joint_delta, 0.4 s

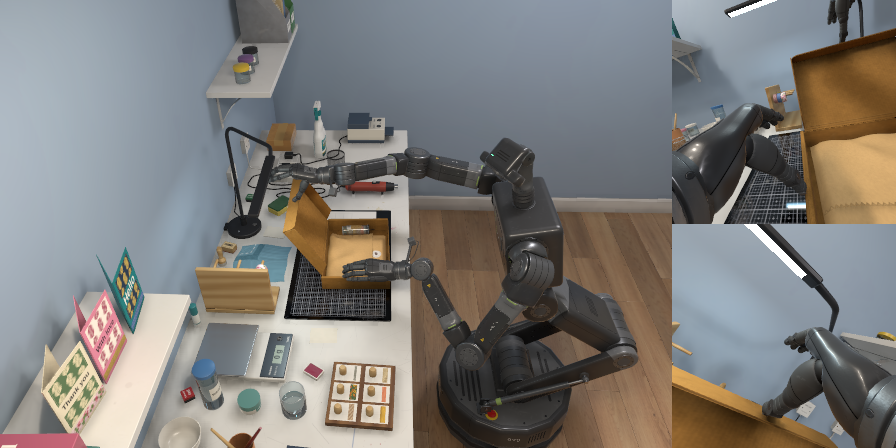R joints 106 18 -81 56 20 -41 65, 841 -126 323, 74 0 -67, 67 0 74, 96, tips 15 -10 122, 21 106 124, 4 106 125, -13 107 122, -28 104 102. L joints 35 13 -34 122 -17 -67 62, 575 58 106, 64 -33 -69, -77 -27 -58, 96, tips 15 13 122, 21 -106 124, 4 -106 125, -13 -107 122, -28 -104 102. Torso joints 168. Base. Camera 494 1442 1436, 8 -78 -63, -100 -7 -5

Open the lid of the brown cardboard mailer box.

R503448502383529559456500t500501501i500500500m500500500r500500500l500500500 L497501497498493505500500t496504498i500500500m500500500 B500500500
